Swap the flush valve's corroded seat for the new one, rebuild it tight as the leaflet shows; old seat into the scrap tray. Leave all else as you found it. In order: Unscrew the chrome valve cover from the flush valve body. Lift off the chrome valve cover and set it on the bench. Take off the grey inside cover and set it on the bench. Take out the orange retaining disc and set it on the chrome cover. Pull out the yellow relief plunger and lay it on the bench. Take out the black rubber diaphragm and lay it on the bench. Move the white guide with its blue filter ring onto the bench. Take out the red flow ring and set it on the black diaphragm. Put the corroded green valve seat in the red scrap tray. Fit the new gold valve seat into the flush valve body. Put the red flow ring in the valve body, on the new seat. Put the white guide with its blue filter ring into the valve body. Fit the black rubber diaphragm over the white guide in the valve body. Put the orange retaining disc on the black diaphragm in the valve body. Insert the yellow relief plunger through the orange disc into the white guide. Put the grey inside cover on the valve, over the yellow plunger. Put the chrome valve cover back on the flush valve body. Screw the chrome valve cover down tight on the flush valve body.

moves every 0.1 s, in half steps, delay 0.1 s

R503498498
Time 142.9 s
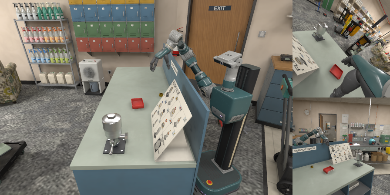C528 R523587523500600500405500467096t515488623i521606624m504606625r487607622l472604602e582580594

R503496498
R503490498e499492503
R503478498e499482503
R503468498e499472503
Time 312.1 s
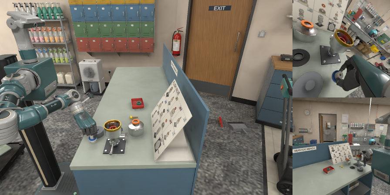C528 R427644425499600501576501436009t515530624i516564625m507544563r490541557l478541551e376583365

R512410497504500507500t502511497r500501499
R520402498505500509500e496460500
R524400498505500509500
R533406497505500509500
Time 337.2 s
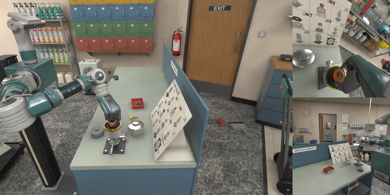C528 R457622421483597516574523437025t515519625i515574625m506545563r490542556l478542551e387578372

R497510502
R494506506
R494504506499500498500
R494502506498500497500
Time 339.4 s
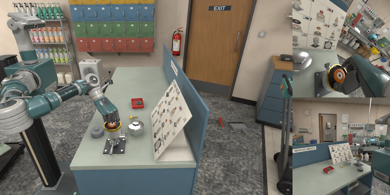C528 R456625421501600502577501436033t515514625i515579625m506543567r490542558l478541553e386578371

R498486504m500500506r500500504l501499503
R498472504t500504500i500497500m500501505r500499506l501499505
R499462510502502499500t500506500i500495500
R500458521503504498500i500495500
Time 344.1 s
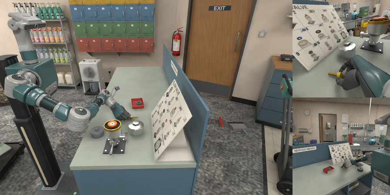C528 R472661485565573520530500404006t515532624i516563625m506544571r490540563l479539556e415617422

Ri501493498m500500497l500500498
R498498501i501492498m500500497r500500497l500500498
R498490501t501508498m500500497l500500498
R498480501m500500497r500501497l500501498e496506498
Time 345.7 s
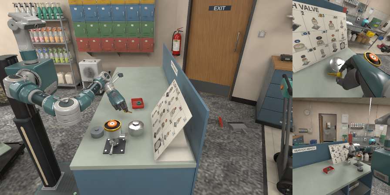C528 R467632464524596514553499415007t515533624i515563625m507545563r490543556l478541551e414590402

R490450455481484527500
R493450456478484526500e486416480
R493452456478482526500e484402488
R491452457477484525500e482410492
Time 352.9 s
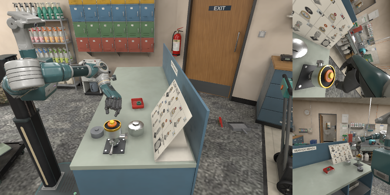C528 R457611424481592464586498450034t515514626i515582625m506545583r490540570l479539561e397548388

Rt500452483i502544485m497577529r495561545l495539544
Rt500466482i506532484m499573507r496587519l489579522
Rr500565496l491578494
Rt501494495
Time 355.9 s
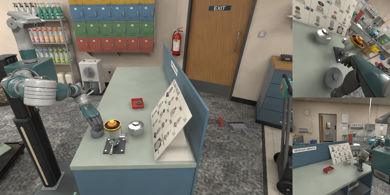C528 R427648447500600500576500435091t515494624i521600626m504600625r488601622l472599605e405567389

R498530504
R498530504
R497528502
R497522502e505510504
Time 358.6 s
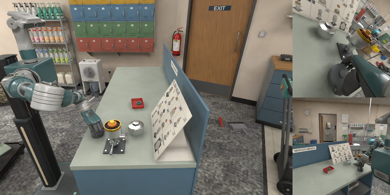C528 R426657447500600500576500435069t515506625i521590625m504590625r488584621l473583611e407571391

R498466501
R498452501
R503432498e474458476
R508418493501500502500e463448473
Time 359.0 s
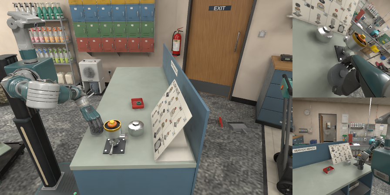C528 R427647446500600500576500435069t515506625i521590625m504590625r488584621l473583611e404565388

R513404490502500503500e453446467
R515396487502500503500e448450465
R519392485502500503500e446456466
R524394482502500503500e448464470
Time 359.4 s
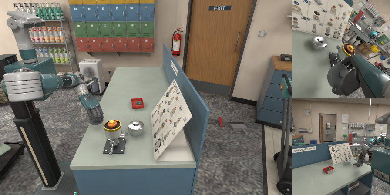C528 R430625443497600503576504435069t515506625i521590625m504590625r488584621l473583611e393554381

R537408472502500503500e452480468
R552428458503500505500e458494471
R568458445e468510472
R577484437504500502500e478518478
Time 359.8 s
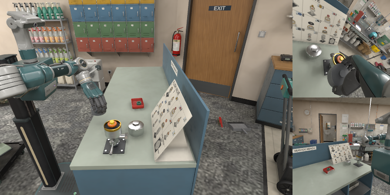C528 R441609434494600505576508436069t515506625i521590625m504590625r488584621l473583611e385552376

R574504441504500502500
R565514449
R545516465500502500500
R525512479500502500500
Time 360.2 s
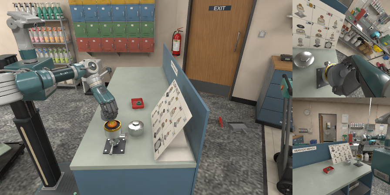C528 R455611423492599508576511436069t515506625i521590625m504590625r488584621l473584611e384556374

R509508492500500500500
R502502499
hold
hold
R498508504
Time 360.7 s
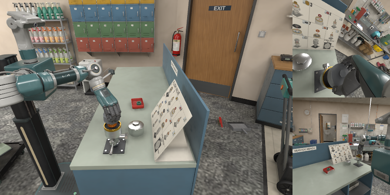C528 R457612421492599508576511436069t515506625i521590625m504590625r488584621l473584611e384557373

R496518505
R496524505
R499526505
R499524505
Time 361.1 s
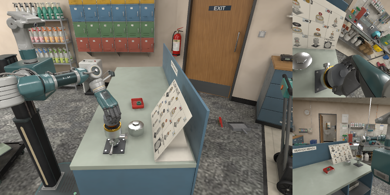C528 R456617421492599508576511436069t515506625i521590625m504590625r488584621l473584611e385558373

R498518504
R497510502
R500506500t500515499i499492501m501494500
R502504499
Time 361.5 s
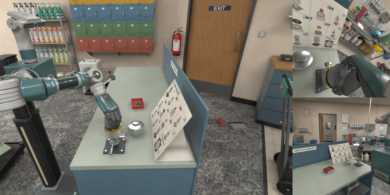C528 R456620422492599507576511436069t515506625i521590625m504590625r488584621l473584611e385560373

R502504499497500499500
R499504503495500496500
R496504505494500494500
R494504506495500491500e498494501
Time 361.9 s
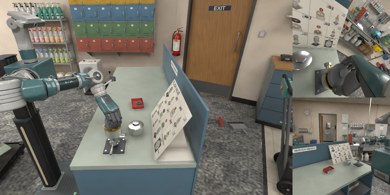C528 R457622421494600505576508435069t515506624i521590626m504590626r488584621l473584611e386560374

R494504506495500491500e497494499
R492502507494500494500
R491502505495500496500
R496502505
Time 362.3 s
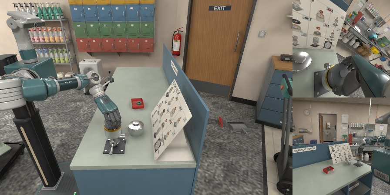C528 R456623422498600501576502435069t515506624i521590626m504590626r488584621l473584611e386559374

hold
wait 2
Rt500507500i500496500m500497500l500501500
R497500502500498500500t500501500i500500501m500499500l500499500
Rt500499500i500501500m500501500r500501500l500501500
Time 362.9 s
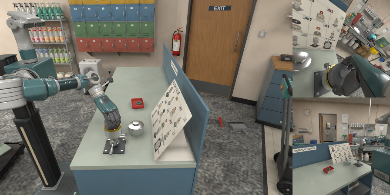C528 R456623422499600501576501436071t515505624i521591626m504591626r488584621l473585611e386559374

Rt500499500i500501500m500502500r500502500l500502499
Rt500498500i500502500m500502500r500503500l500503499
Rt500497500i500503500m500503500r500504500l500503499
Rt500490500i500505501m500508500r500512500l500508498
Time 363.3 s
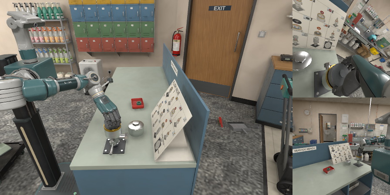C528 R456623422499600501577501436076t515503624i521594626m504593626r488587622l473587610e386559374

Ri500507500r500512500l500509497
Ri500504499r500510500l500509497
R499496503i500501499l499506497
R499488503
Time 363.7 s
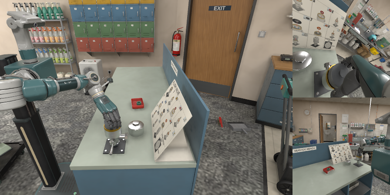C528 R456623422499600501577501436091t515494624i521600626m504600626r488600622l473596606e386559374

R498476501
R497458502l500504498
R499448503t500497500i500503500m500503500r500503500l499506497
R505456509498498501500t500492498i500508498m500508499r500508499l500508496
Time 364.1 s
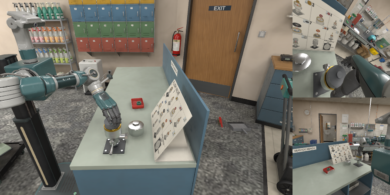C528 R456615422499600501577501436093t515493624i521601625m504601626r488601622l473598606e385557374

R511476515497494499500t500490496i500510496m500511497r500511497l499511493
R520504527500488500500t500492497m500508497l500508495
R528526537500482500500t500496498i500506497r500504498l499506496
R540542549500476500500e536504526
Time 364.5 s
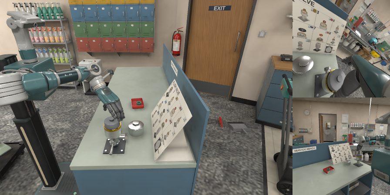C528 R461615427499600500582501443096t515483621i521608623m504611623r488612619l473606601e389556377

R546552556500472500500l500502498
R552556562501470497500l500502498
R553560564501470497500
R552558562502470499500l499502499
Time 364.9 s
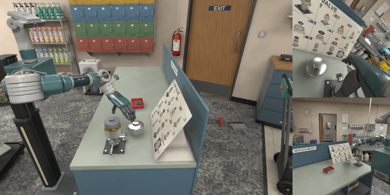C528 R472627439499600500592501461096t515483621i521609623m504612623r488612619l473606601e399559385

R548554560500472500500
R541546550501476497500l499502498
R530536540501482497500l500502498e525516527
R520522527501488497500l500503498
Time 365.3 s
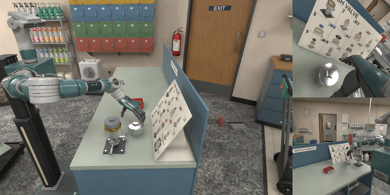C528 R482637450499600500598501478096t515483621i521609623m504612623r488612619l472606601e407564393

R512512516501492497500l500502499
R505506509l499502498
R499502503500498500500
hold
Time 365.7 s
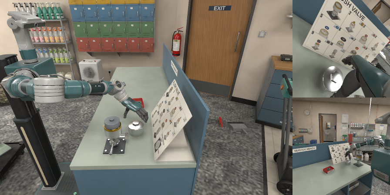C528 R484639452500600500598500482096t515483621i521609623m504612623r488612619l472608599e409565394

hold
R499506503
R499516503
R498524501
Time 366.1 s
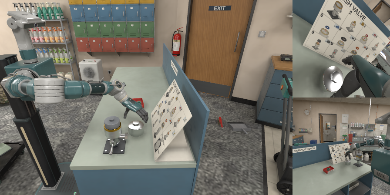C528 R484641452500600500598500483096t515483621i521609623m504612623r488612619l472609599e409566395

R500526500
R499528503
R499528503
R499528503
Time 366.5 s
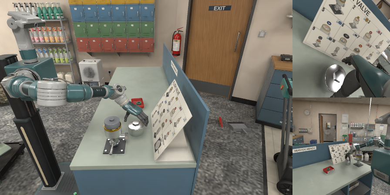C528 R484647451500600500598500482096t515483621i521609623m504612623r488612619l472609599e410570395

R498528501
R498524501e506512506
R498520501e507508508
R498512501
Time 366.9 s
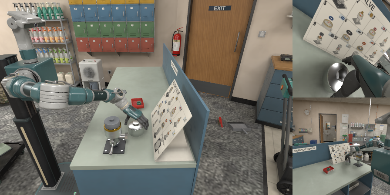C528 R485653451500600500598500483096t515483621i521609623m504612623r488612619l472609599e411572396

hold
hold
Rt500503502i500494502m500497502r500497502l500496503
Rt500506503i500492503m500494503r500495503l500495504
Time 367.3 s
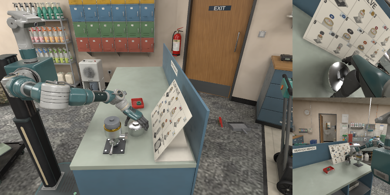C528 R485653451500600500598500483096t515483621i521607624m504611623r488612619l472608599e411573396

Rt500507503m500494502r500495502l500495504
Rt500507502i500502499m500494501r500494501
Rm500495500r500495500l500497502
Rt500501500m500495500r500494500l501497502
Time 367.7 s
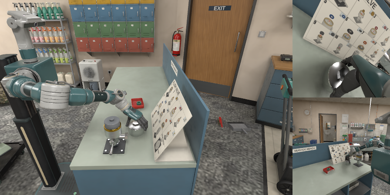C528 R485653451500600500598500482096t515489623i521602625m504603625r488604621l472603603e411572396

Rm500495500r500494500l501497502
Rm500495500r500494500l500497502
Rm500495500r500494500l500497502
Rt500501501m500495500r500494500l500496502
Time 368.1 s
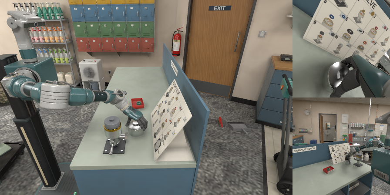C528 R485653451500600500598500482096t515488623i521602625m504597625r488596621l472599605e411572396

Rm500495500r500494500l500496502
Rt500510503i500499500m500499500r500501500l500499500
Rt500523504i500493502m500496500
Rt500535504i500487503m500493500
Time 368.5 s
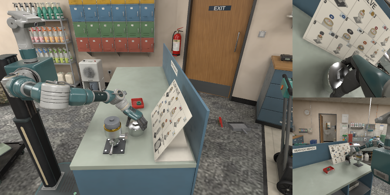C528 R485653451500600500598500483092t515491624i521600626m504596625r488594621l473593608e411572396

Rt501535503i500485503m500490500
Ri499484503m500488500r500499500
Rl499503499
R499500503m501488500
hold
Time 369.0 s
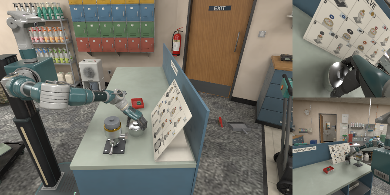C528 R484653451500600500598500483089t515494625i521600626m503596625r488594621l473594608e411572396

R499498503
R499492503
R499482503
R498466501
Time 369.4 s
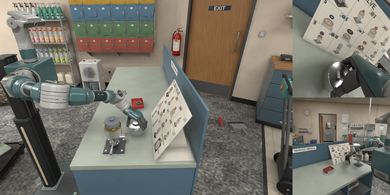C528 R485652451500600500598500482089t515494625i521600626m504596625r488594621l472595607e411572396

R496452500
R491438496500494500500
R488426491501486502500e474462476
R483416482499480503500
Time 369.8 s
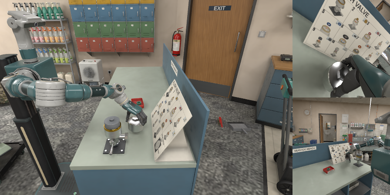C528 R484640450500600500599501487089t515494625i521600626m504596626r488594621l472595607e407566392

R477406481499474503500
R475398477499472503500
R474398476499470503500e456468463
R474398476499470503500e457468469
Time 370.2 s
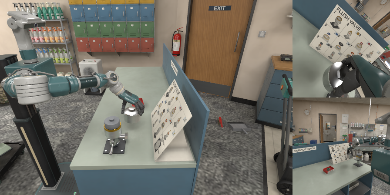C528 R479619445498600500600502508089t515494625i521600626m504597626r488594621l472595607e398558384

R472400475499470503500
R464416465499468505500
R454438453499466505500t500531502i499483503
R443468441498468504500
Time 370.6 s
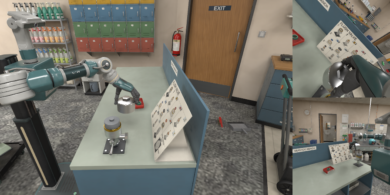C528 R471602437495600499595505531089t515494625i521600626m504597626r488594621l472595607e387556376

R438494436499470503500
R445510444499474503500
R454512457499480503500
R468510472498488504500
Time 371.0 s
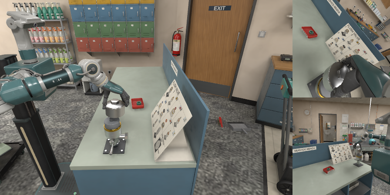C528 R460603424495600497587506549089t515494625i521600626m504597626r488594621l472595607e375563367

R479504484498492501500
R490500494
hold
hold
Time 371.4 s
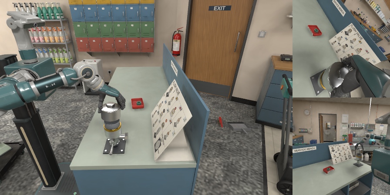C528 R457604422494600497585507552089t515494625i521600626m504597626r488594621l472595607e372565365

R499508503
R500518504t501530503m501487500
R500526504e500500500
R500530504
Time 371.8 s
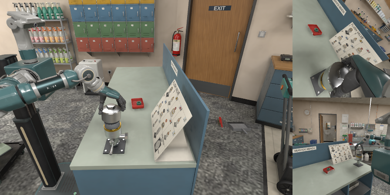C528 R458608422494600497585507552089t515494625i521600626m504596626r488594621l472595607e373565365

R500532504500500500500
R499532503
R499522503
R498514504
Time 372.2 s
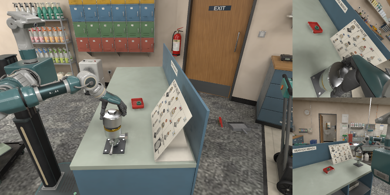C528 R458615422494600497585507552090t515494625i521600626m504597626r488594621l472595607e373567365

R496506500
R493504500
R492502498t501530503i498483503
R491502501501500497500
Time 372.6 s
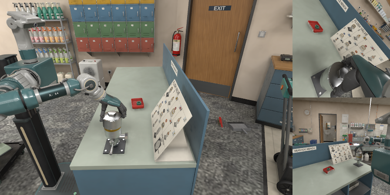C528 R457616422494600496585507551090t515494625i521600626m504597626r488594621l472595607e372568364

R492502502503500494500
R494502501507500492500
R496502500505500493500
R497502502
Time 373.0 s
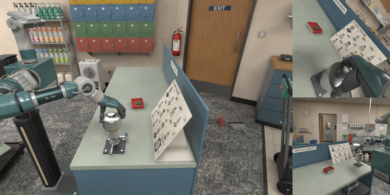C528 R457618421499600500586501551090t515494625i520600626m504596626r488594621l472595607e369570363

hold
R498498504500500500500
hold
hold
R498498504500522500500
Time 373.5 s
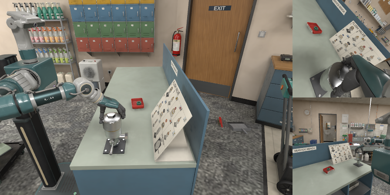C528 R457618421500600500586500551090t515493625i520600626m504596626r488594621l472595607e369570363

R498498504500548500500
R498498504499570498500t502529503
R497498502499582498500
R495498503499594498500
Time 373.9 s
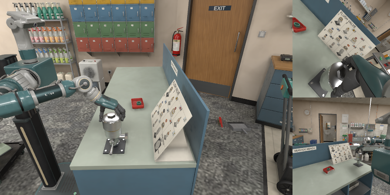C528 R457618421500600500600500508090t514494625i521600626m504596626r488594621l472595607e371568364

R496498505500604500500
R498498504499610498500
R497498502499612498500e585470559
R497498502499614498500e583466568
